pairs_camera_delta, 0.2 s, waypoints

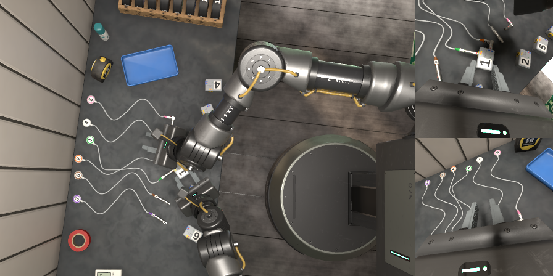R -165 10 1295, -68 -14 72, 28 -96 8, 27. L -66 113 1335, -39 -53 75, 82 -57 3, 34. Base. Camera 1372, 0 -8 -100

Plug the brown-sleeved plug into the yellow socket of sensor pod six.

R: position x=+1 y=+0 z=-1 rotation rx=+0.1 ry=+0.0 rz=+0.0 | L: position x=+1 y=+1 z=+12 rotation rx=+0.2 ry=-0.3 rz=+0.3 grip=-34 | base forward=+0 left=+0 turn_left=+0.0
